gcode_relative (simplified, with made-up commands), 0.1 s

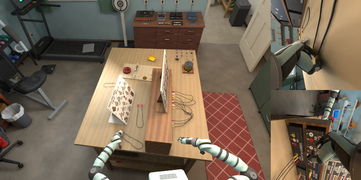R 509 -198 218, 70 0 -71, 0 100 0, 10, tips 15 24 91, 14 56 92, 5 37 62. L 676 342 1, 35 45 -82, -79 61 0, 2, tips 15 -28 90, 16 -48 91, 6 -37 55. Base. Camera -5 111 1413, 65 3 -76, -3 -100 -6

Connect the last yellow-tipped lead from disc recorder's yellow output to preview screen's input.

T1 G91 G1 X0.0 Y0.0 Z0.0 A0.0 B0.0 C0.0 S10.3
T2 G91 G1 X-0.2 Y-0.3 Z1.5 A0.0 B0.0 C0.0 S0.0
